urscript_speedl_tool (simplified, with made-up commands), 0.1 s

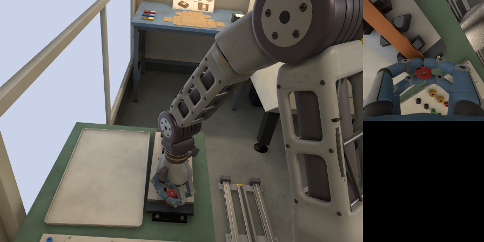R 34 629 550, 0 100 0, 76 0 -65, 0, tips 18 -8 130, 18 8 129, -18 10 130, -18 -7 128. Base. Camera 1518, 6 56 83, 100 -10 0

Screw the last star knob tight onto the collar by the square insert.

speedl(in_tool([0.000, 0.000, -0.006, 0.00, 0.00, -0.14]), a=5)
rq_move(255)
set_thumb([0.001, -0.010, 0.000])
set_index([0.000, 0.015, 0.008])
set_middle([0.000, 0.000, 0.000])
set_ring([0.000, 0.000, 0.000])
set_base([0.000, 0.000, 0.00])
